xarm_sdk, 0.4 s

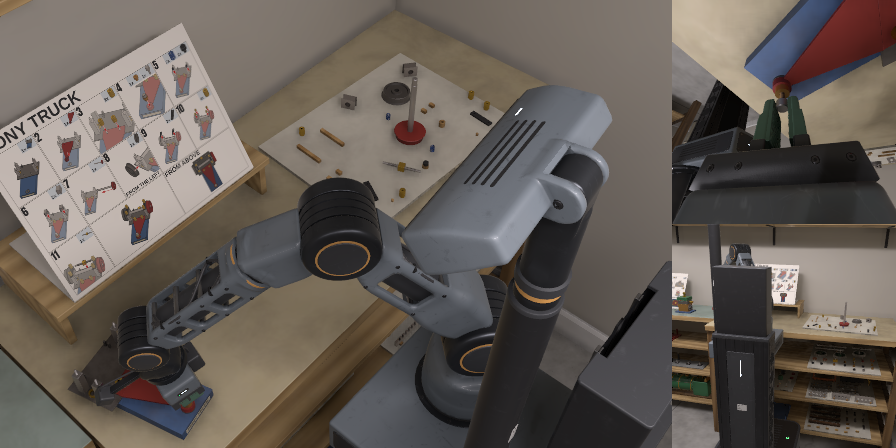R 377 309 71, -5 -20 -98, 97 -26 1, 13. Base. Camera -205 616 1186, 43 -49 -76, -75 -66 0
arm.set_servo_cartesian([377.2, 308.6, 71.1, 179.6, 11.8, 74.9])
arm.set_gripper_position(118)
base.move(0.0, 0.0, 0.0)

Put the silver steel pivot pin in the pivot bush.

arm.set_servo_cartesian([377.3, 308.6, 60.1, 179.6, 11.7, 74.9])
arm.set_gripper_position(84)
